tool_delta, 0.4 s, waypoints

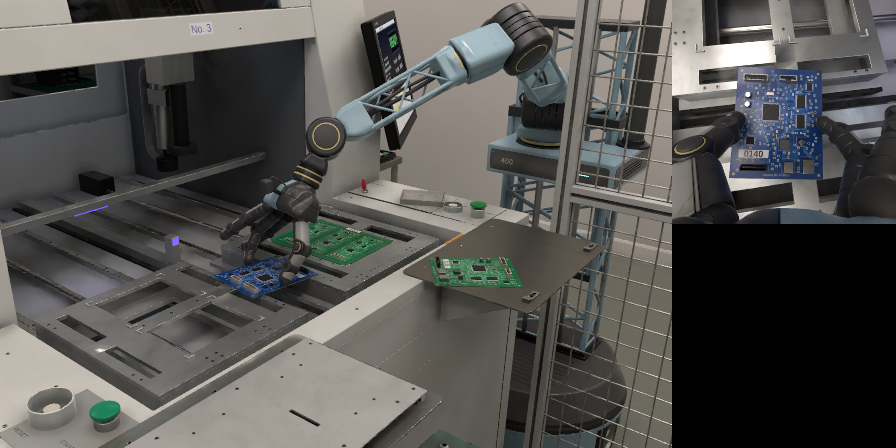R -137 569 1259, -42 83 -36, -66 0 75, 98, tips 0 -65 176, 30 126 156, 0 56 178, -30 121 160. Camera 1472, 0 36 93, 100 0 0

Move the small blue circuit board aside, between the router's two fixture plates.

R499500502500500500485t500517500i500501500m500474497r500503497
